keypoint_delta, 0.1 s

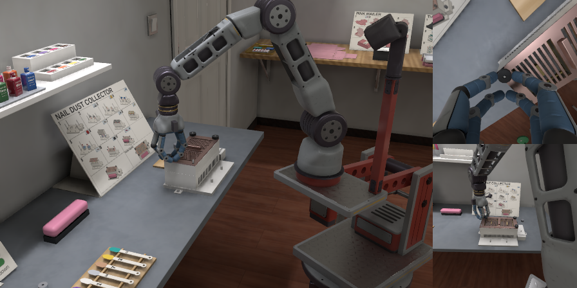R -147 631 1334, 0 100 0, 86 0 50, 22, tips 19 -19 146, 18 19 147, -18 8 143, -18 -8 144. Base. Camera 1530, 0 40 92, 100 0 0

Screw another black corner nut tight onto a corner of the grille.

R504499504505500487495500513t500500500i500500500m500502500r500498500 B500500500
